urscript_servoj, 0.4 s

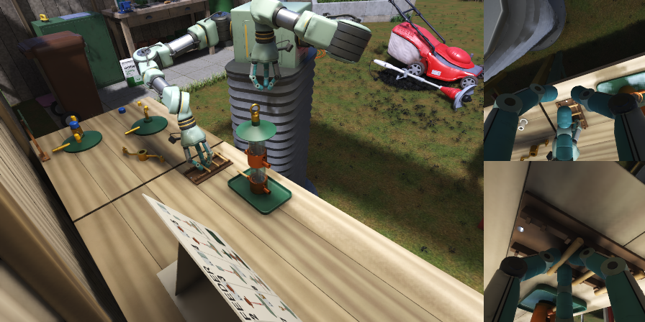R joints 81 28 -100 94 -116 66 69, 533 -49 29, 11 32 -94, -94 34 0, 10, tips 0 -13 148, 10 7 147, -12 7 147. L joints 100 28 -72 137 -110 122 150, 299 100 260, 0 -1 -100, 17 98 -1, 19, tips 0 17 147, 16 -9 147, -15 -9 146. Torso joints 395. Base. Camera 1158 498 663, -68 -41 -61, -47 88 -7
servoj([1.4171, 0.4902, -1.7463, 1.6389, -2.0229, 1.1569, 1.2002]) # right
rq_move(237) # right
set_thumb([0.000, -0.013, 0.148]) # right
set_index([0.010, 0.007, 0.147]) # right
set_middle([-0.012, 0.007, 0.147]) # right
servoj([1.7407, 0.4955, -1.2606, 2.3880, -1.9137, 2.1257, 2.6098]) # left
rq_move(221) # left
set_thumb([0.000, 0.017, 0.147]) # left
set_index([0.016, -0.009, 0.147]) # left
set_middle([-0.015, -0.009, 0.146]) # left
set_torso([0.395])
set_base([0.000, 0.000, 0.0000])

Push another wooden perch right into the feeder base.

servoj([1.4158, 0.4908, -1.7463, 1.6403, -2.0241, 1.1557, 1.2015]) # right
rq_move(255) # right
set_thumb([0.000, -0.003, 0.143]) # right
set_index([0.001, 0.000, 0.142]) # right
set_middle([-0.002, 0.001, 0.142]) # right
set_index([0.015, -0.008, 0.147]) # left
set_middle([-0.015, -0.009, 0.147]) # left
set_base([0.000, 0.000, -0.0002])
